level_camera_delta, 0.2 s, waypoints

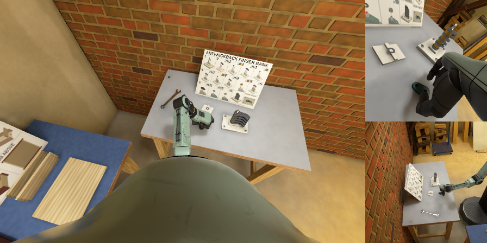R 122 846 510, 2 100 0, 100 -2 -3, 21, tips 22 29 129, 22 84 131, 8 52 89, -13 49 80. Base. Camera 1709, 0 85 53, 100 0 0

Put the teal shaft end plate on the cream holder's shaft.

R501498500500491502501t500500500i500500500m500500500r500500500 B500500500
